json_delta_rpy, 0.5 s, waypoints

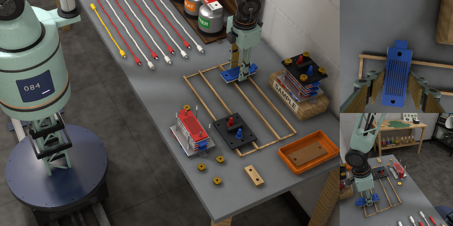R 328 763 47, 0 0 -100, 100 -3 0, 56. Base. Camera 1487 -120 1428, -59 29 -75, 45 89 -1

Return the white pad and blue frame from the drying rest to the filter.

{"arm": {"position": {"x": 40.4, "y": -65.1, "z": 63.4}, "rotation": {"roll": 0.1, "pitch": 0.4, "yaw": -23.4}, "grip": 0.31}, "base": {"forward": -0.1, "left": 0.0, "turn_left": 0.0}}
